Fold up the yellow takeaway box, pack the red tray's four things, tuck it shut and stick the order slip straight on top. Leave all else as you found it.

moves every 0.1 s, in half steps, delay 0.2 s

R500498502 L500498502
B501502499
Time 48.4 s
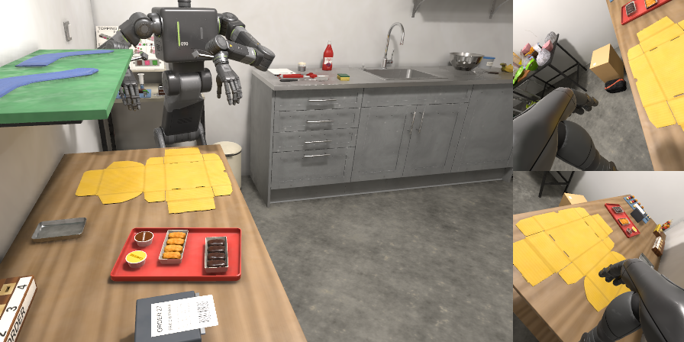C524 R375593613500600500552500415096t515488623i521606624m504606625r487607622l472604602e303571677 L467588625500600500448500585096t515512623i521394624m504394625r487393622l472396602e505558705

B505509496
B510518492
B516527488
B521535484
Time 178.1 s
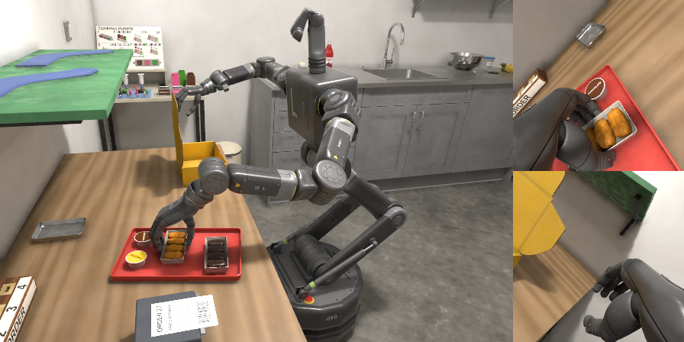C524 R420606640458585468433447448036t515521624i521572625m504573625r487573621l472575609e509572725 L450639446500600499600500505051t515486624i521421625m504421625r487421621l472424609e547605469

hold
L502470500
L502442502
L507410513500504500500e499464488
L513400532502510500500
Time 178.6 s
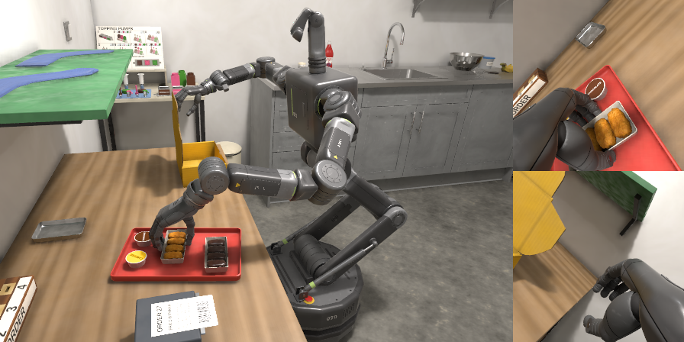C524 R420606639458585468433447448036t515521624i521572625m504573625r487573621l472575609e509572725 L450636446500600499600500505051t516486625i521421625m504421626r487421621l472424609e547603468

L529416565500520500500
L540444598500528500500
L551468616500534498500
L552474622502538500500
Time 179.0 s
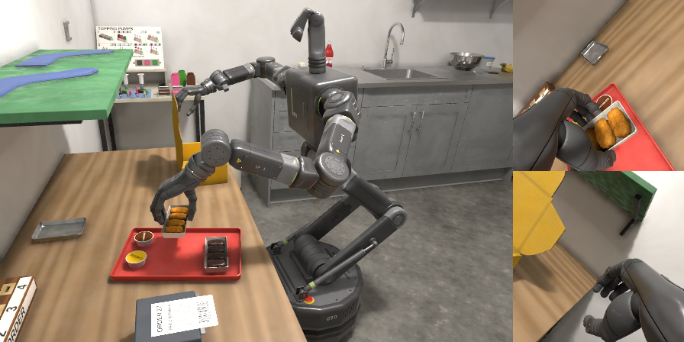C524 R420606640458585468433447448036t515521624i521572625m504573625r487573621l472575609e510572725 L454619455500600499600500496051t516486625i521421625m504421626r487421621l472424609e550598466

L551478626502538500500
L545482627502538500500
L535484629502538500500
L525486630502538500500
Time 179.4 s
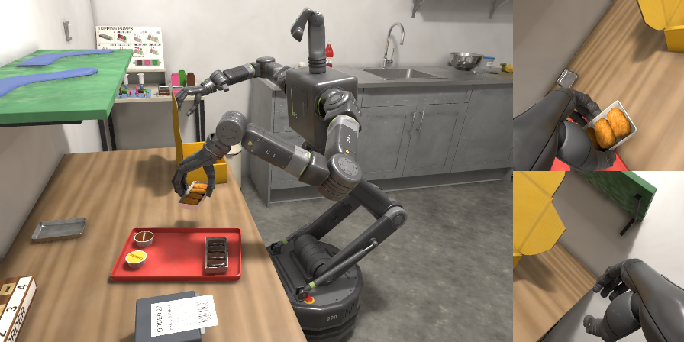C524 R420606640458585468433447448036t515521624i521572625m504573625r487573621l472575609e509572725 L464614479500600499596500472051t516486625i521421625m504421626r487421621l472424609e556599465

L510490635502538500500
L498492636502538500500
L487496634500538500500
L480496630500538500500
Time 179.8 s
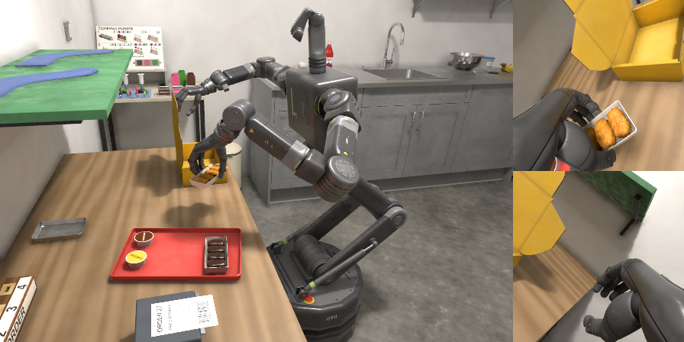C524 R421606640458585468433447448036t515521624i521572625m504573625r487573621l472575609e509572725 L468612505499600499585500448051t516486625i521421625m504421626r487421621l472424609e548602467

L474498629500536500500
L466498631502536500500
L459500626502536500500
L452500624502536500500
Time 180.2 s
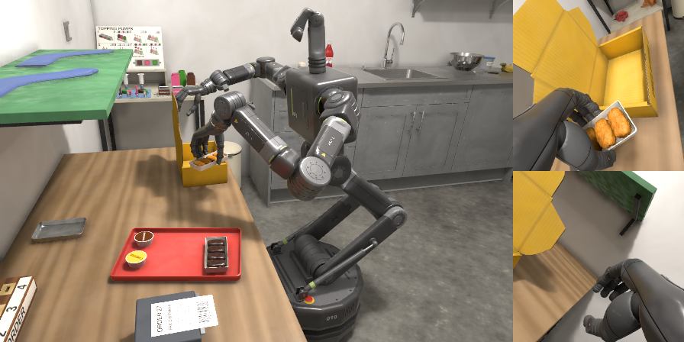C524 R420606640458585468433447448036t515521624i521572625m504573625r487573621l472575609e509572725 L463612531500600499569500428051t516486625i521421625m504421626r487421621l472424609e530605477

L450502622500536502500
L451502620500536502500
L453502617500536502500
L456504606500532502500
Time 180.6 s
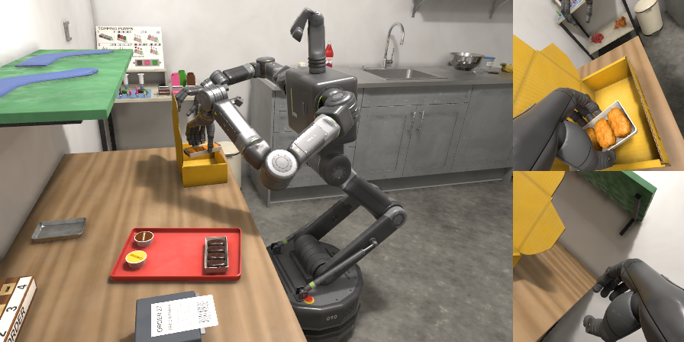C524 R420606640458585468433447448036t515521624i521572625m504573625r487573621l472575609e509572725 L454613556500600499549499413051t516486625i521421625m504421626r487421621l472424609e511604493

L469520579500524502500
L481536545502514500500
R503496497 L495530515t499494499
hold
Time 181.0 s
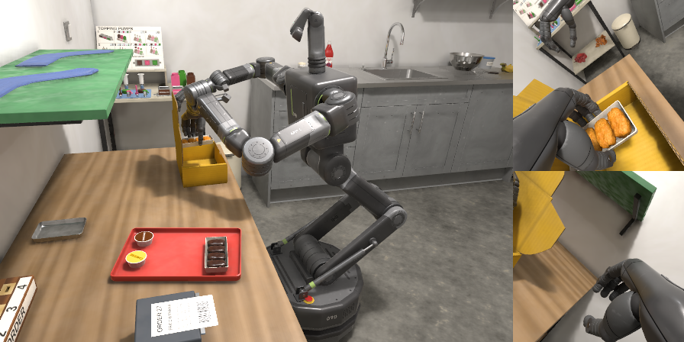C524 R420606640458585468433447449036t515521624i521572625m504573625r487573621l472575609e509572725 L446616575500600499531499405051t516486625i521421625m504421626r487421621l472424609e502603507

L502498500500500502500
hold
L502498500
L504508499
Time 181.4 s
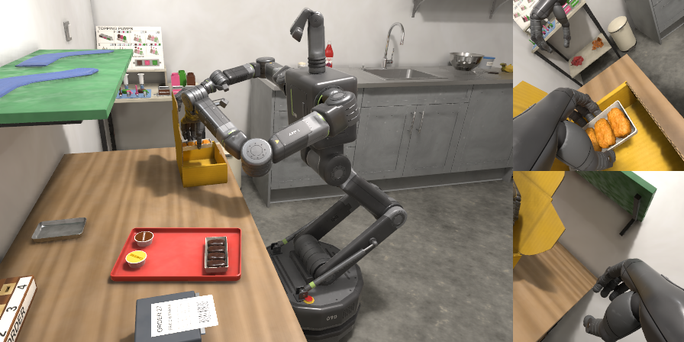C524 R420606640458585468433447448036t515521624i521572625m504573625r487573621l472575609e509572725 L445619576500600500530500405051t515486624i521421625m504421626r487421622l472424609e502604507

L503526497
L503544497e511518495
L502554498
L502556498
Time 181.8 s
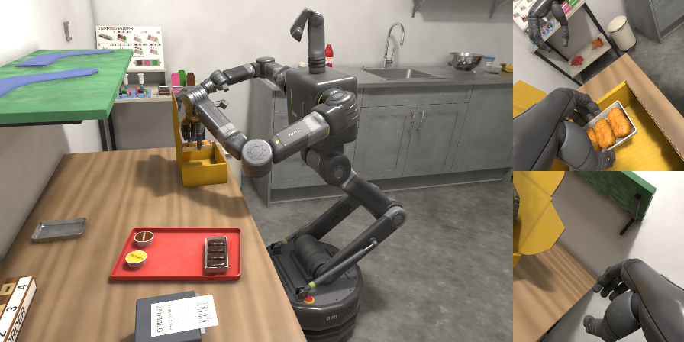C524 R420606640458585468433447448036t515521624i521572625m504573625r487573621l472575609e509572725 L445622577500600500530500405051t515486624i521421625m504421626r487421622l472424609e503607507

L502556500
L502550500
L502540500
L503526497
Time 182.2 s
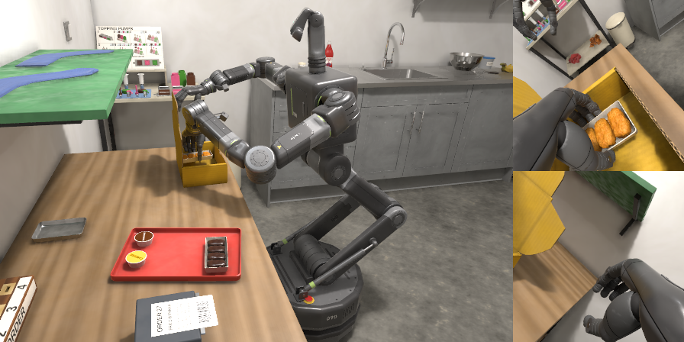C524 R420606640458585468433447448036t515521624i521572625m504573625r487573621l472575609e509572725 L445634577500600500530500405051t515486624i521421625m504421626r487421622l472424609e506612507

hold
L502502500
hold
L502498500
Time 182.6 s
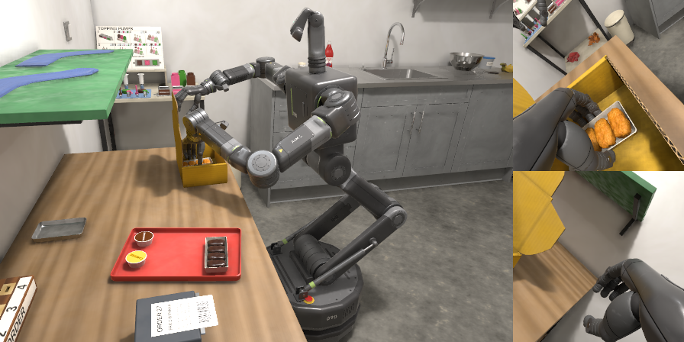C524 R420606640458585468433447448036t515521624i521572625m504573625r487573621l472575609e509572725 L445639576500600500530500405051t515486624i521421625m504421626r487421621l472424609e507614507

hold
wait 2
L503498495
hold
hold
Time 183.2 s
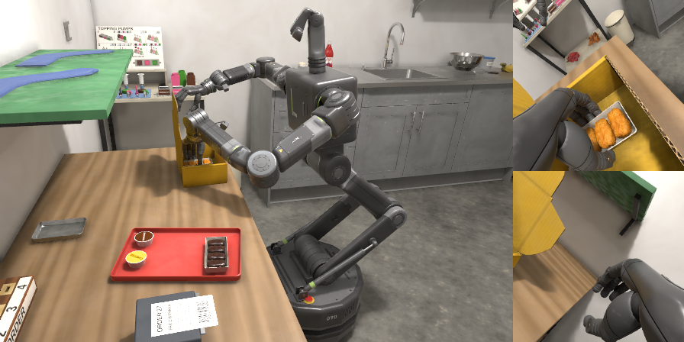C524 R420606640458585468433447448036t515521624i521572625m504573625r487573621l472575609e509572725 L445639576500600500530500405051t515486624i521421625m504421626r487421621l472424609e507614507

hold
Lt500496500i500502500
Lt500499500i500501500m500501500
Lt500501500i500499500m500499500r500499500l500499500
Lt500501500i500498500m500498500r500498500l500498500
Lt500502500i500498500m500497500r500497500l500497500
Lt500502500i500497500m500497500r500497500l500497500
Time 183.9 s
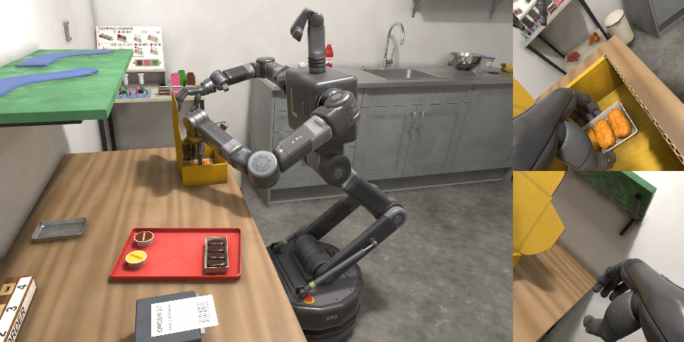C524 R420606640458585468433447448036t515521624i521572625m504573625r487573621l472575609e509572725 L445639576500600500530500405053t515488624i521420625m504420626r487420621l472423609e507614506

Lt500505500i500494500m500494500r500494500l500493500
Lt500507500i500492500m500492500r500492500l500487499
hold
hold
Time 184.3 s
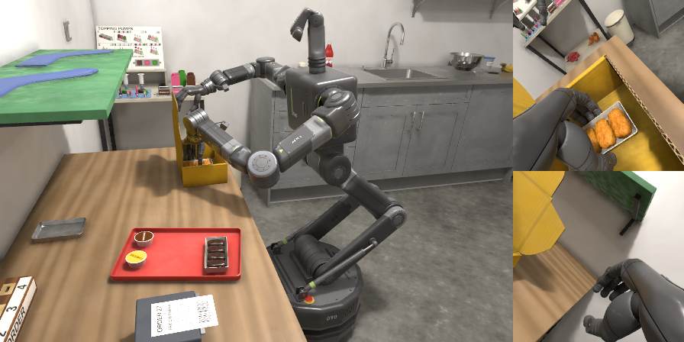C524 R420606640458585468433447448036t515521624i521572625m504573625r487573621l472575609e509572725 L445639576500600500530500405064t515492624i521413625m504414626r487414622l472414609e507614507

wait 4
L502492500
L502464500
L502430500
L504398499
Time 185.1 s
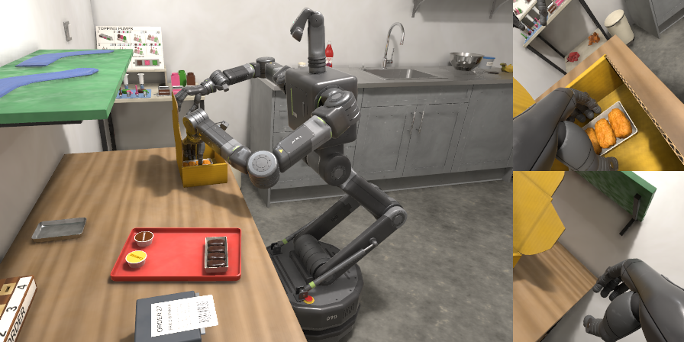C524 R420606640458585468433447448036t515521624i521572625m504573625r487573621l472575609e509572725 L445638576500600500530500405070t515496624i521410625m504410626r487410621l472408608e507613507

L506386490500498500500
L519404457500488500500
L535436420500476500500
L548468393500468500500
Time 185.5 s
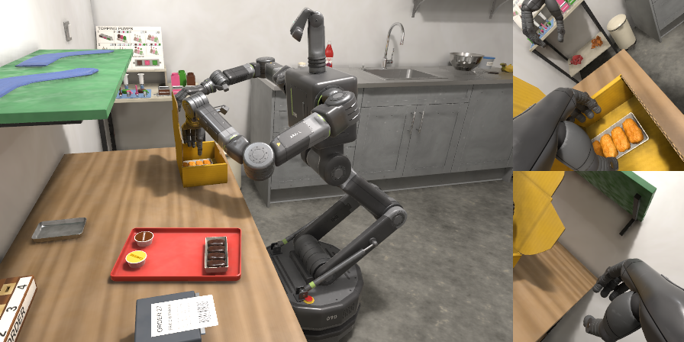C524 R420606640458585468433447448036t515521624i521572625m504573625r487573621l472575609e510572725 L446619575500600500531500405070t515496624i521410625m504410626r487410621l472408608e503604504

L551484382500464500500
L553494379500464500500
L553494379500464498500
L551494380500464498500
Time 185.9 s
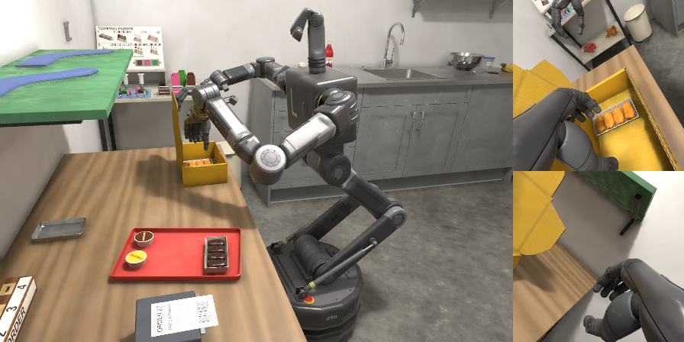C524 R420606640458585468433447448036t515521624i521572625m504573625r487573621l472575609e509572725 L454613554499600500551500414070t515496624i521410625m504410626r487410621l472408608e517605487

L547494379500464498500e597488429
L538496377500464500500
L533498372500464500500
L526498371500464500500
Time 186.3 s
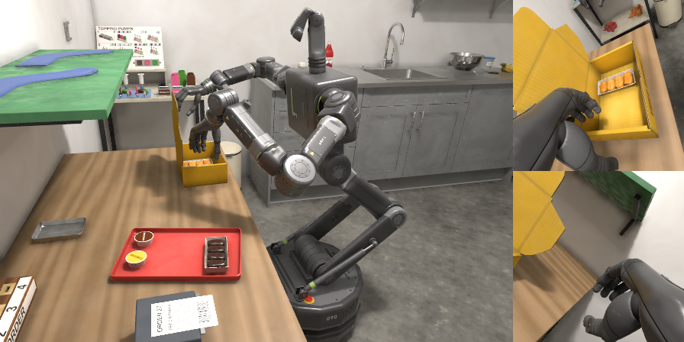C524 R420606640458585468433447448036t515521624i521572625m504573625r487573621l472575609e510572725 L463612530500600500571500429070t515496624i521410625m504410626r487410621l472408608e536603473

L525500373500464498500
L522502372500462500500
L522504372498462500500
L520506372498464500500
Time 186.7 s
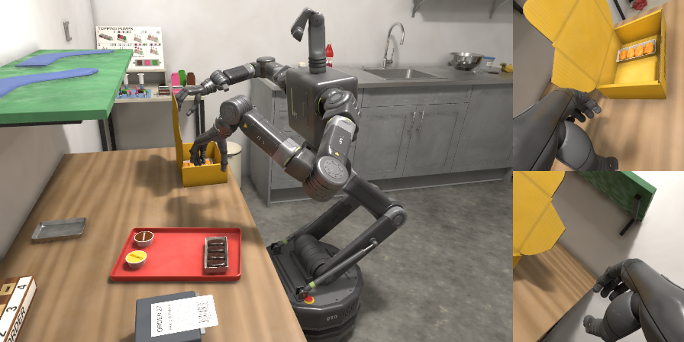C524 R420606640458585468433447448036t515521624i521572625m504573625r487573621l472575609e510572725 L468612505500600500586500449070t515496624i521410625m504410626r487410621l472408608e554600466

L520508372500464498500
L520512372500464500500
L520514372498464500500
L520514372498464500500
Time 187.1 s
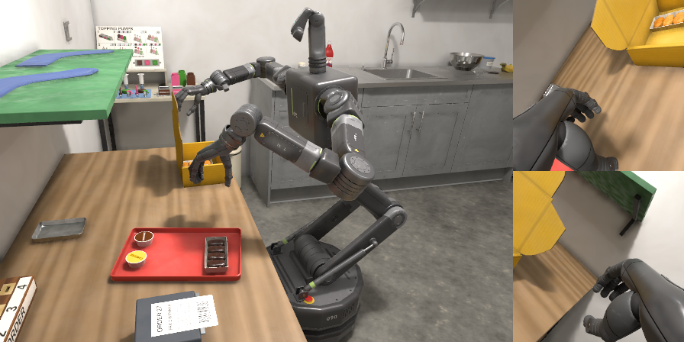C524 R421606640458585468433447448036t515521624i521572625m504573625r487573621l472575609e510572725 L472614480500600500596500472070t515496624i521410625m504410626r487410621l472408608e567595463

L519514375500464500500
L518518379500464500500
L517524385498466500500
L513540419498476498500
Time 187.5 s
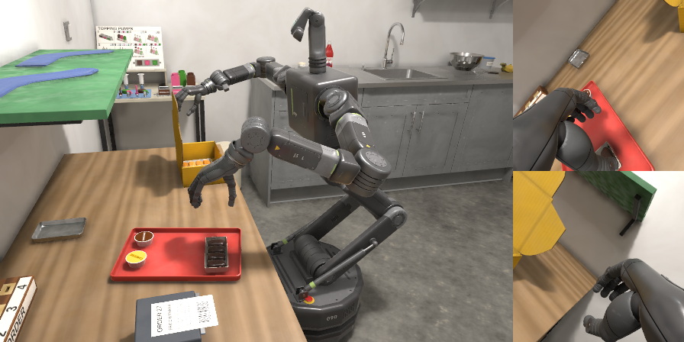C524 R421606640458585468433447448036t515521624i521572625m504573625r487573621l472575609e510572725 L476617454500600500600500497070t515496624i521410625m504410626r487410621l472408608e573593462

L508552453498486498500
L502540483
hold
hold
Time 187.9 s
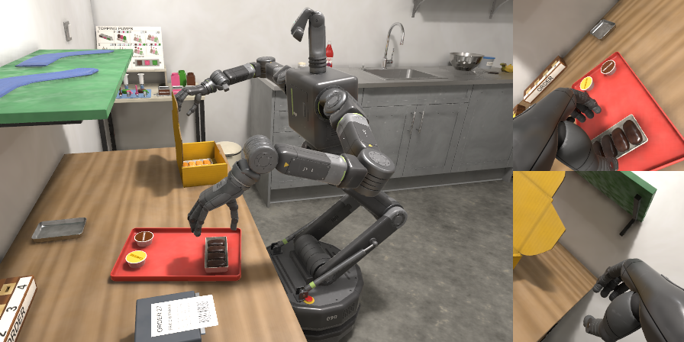C524 R421606639458585468433447448036t515521624i521572625m504573625r487573621l472575609e510572725 L478626440501600500599499512070t515496624i521410625m504410626r487410621l472408608e574594462

hold
hold
L500498502
L499500504
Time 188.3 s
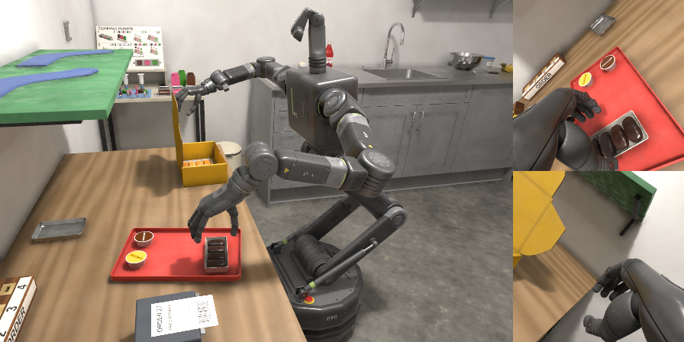C524 R421606640458585468433447448036t515521624i521572625m504573625r487573621l472575609e510572725 L478626439501600499599500512070t515496624i521410625m504410626r487410621l472408608e575594462

hold
hold
hold
L500526500
L502554500e511506502
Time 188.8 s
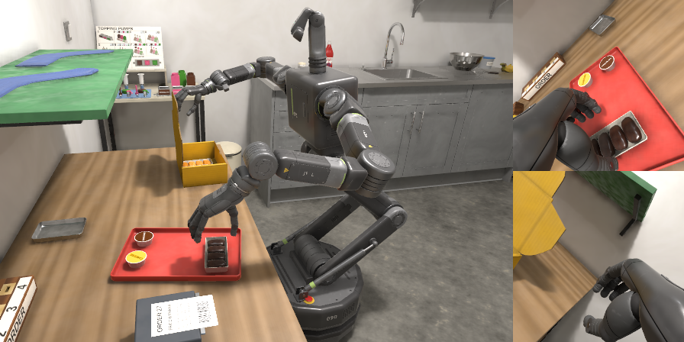C524 R421606640458585468433447448036t515521624i521572625m504573625r487573621l472575609e510572725 L478626440501600499599499512070t515496624i521410625m504410626r487410621l472408608e575594462

L502564500
L502552500
L500530502
hold
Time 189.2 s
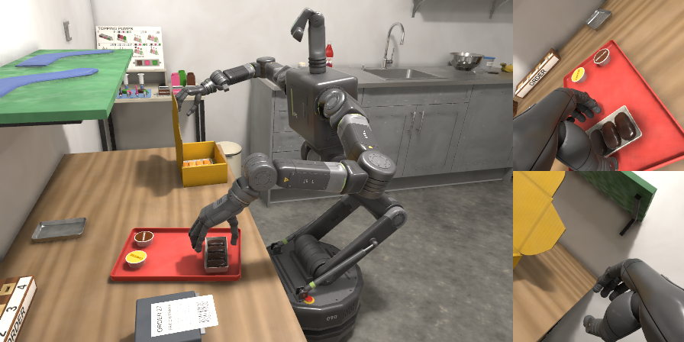C524 R421606639458585468433447448036t515521624i521572625m504573625r487573621l472575609e510572725 L478636439501600499599499512070t515496624i521410625m504410626r487410621l472408608e576596463

hold
hold
Lt500494500i500506500m500506500r501506500l500508501
Lt500488500i500512500m500511500r501511500l500513501
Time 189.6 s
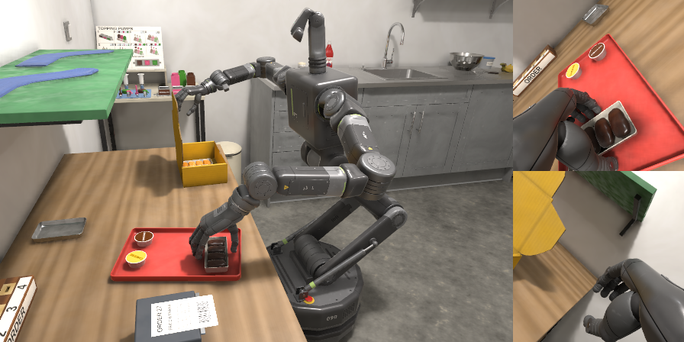C524 R421606640458585468433447448036t515521624i521572625m504573625r487573621l472575609e510572725 L478639440501600499599500512070t515496624i521410625m504410626r487410621l472408608e576596463

Lt500488500i500512500m500512500r500512500
Lt500497500i500501500m500501500r500505500l500503500
Lt500495500i500501500m500500499l500501500
hold
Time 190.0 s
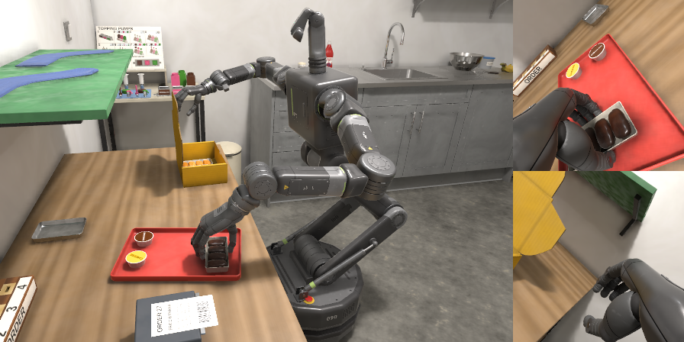C524 R421606640458585468433447448036t515521624i521572625m504573625r487573621l472575609e510572725 L478639440501600499599500512052t515487625i521420625m504420626r487421622l472421609e576596463

Li500503500l500502500
Lt500495499i500504500m500502500l500503500
hold
Lt500494499
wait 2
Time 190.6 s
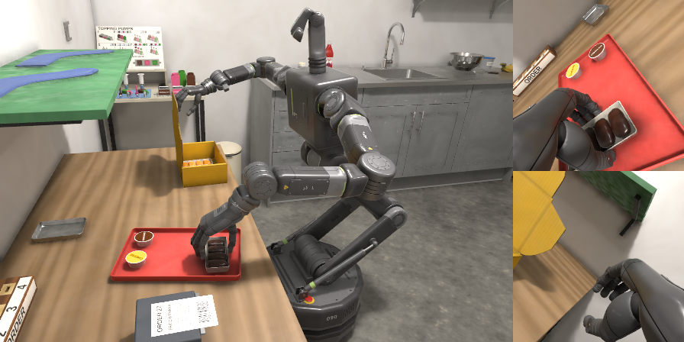C524 R421606640458585468433447448036t515521624i521572625m504573625r487573621l472575609e510572725 L478639440501600499599500512051t515486624i521420626m504420625r488420622l472423609e576596463

L500472500
L500444502
L498410511500504502500
L496400530500510502500
L491416568500522500500
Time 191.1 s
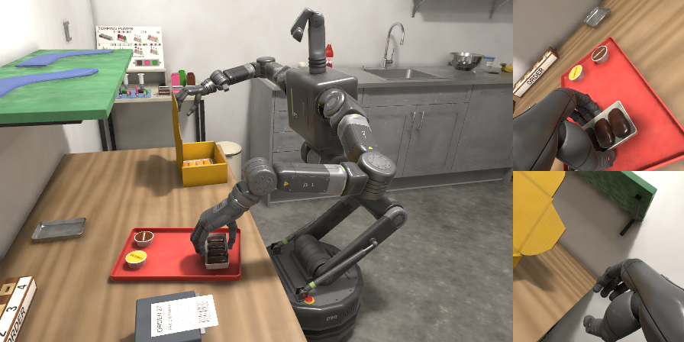C524 R421606639458585468433447448036t515521624i521572625m504573625r487573621l472575609e510572725 L478632440500600499599500512051t515486624i521420626m504420625r488420622l472424609e576594462

L486446602500534498500
L483468623500540500500
L482476627502542500500
L482480629502544500500
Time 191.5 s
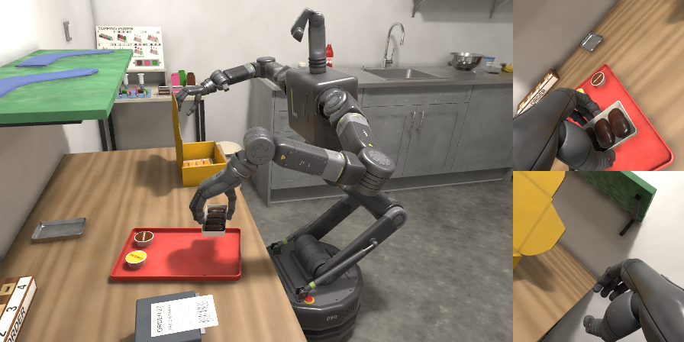C524 R421606640458585468433447448036t515521624i521572625m504573625r487573621l472575609e510572725 L476618454500600499600500495051t515486624i521420626m504420625r488420622l472424609e572593462

L480480630502544500500
L480482630500544500500
L480484630500542500500
L480488630500542500500
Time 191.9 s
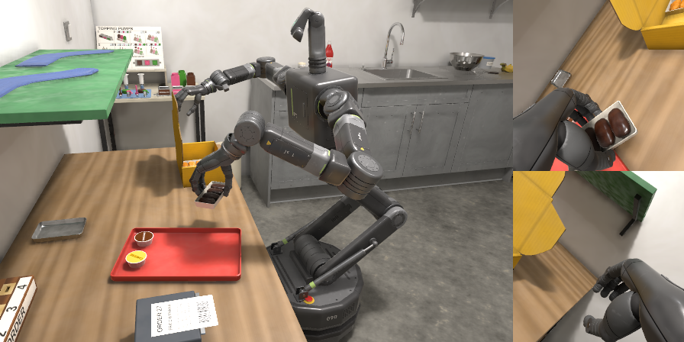C524 R421606640458585468433447448036t515521624i521572625m504573625r487573621l472575609e510572725 L472614480500600499594500466051t515486624i521420626m504420625r488420622l472424609e562598463

L480490630502542500500e423516521
L480494628502544500500
L480496628502544500500
L476498628500544502500
